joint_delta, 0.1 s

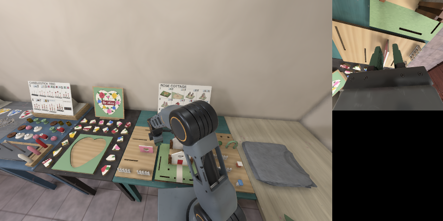R joints -29 29 111 -1 41 103, 436 204 131, 0 -1 -100, -96 -28 0, 26. Torso joints 550. Base. Camera 24 163 766, 75 -3 -66, -4 -100 0

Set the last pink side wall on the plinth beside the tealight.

R458545425508528678500 B500500500
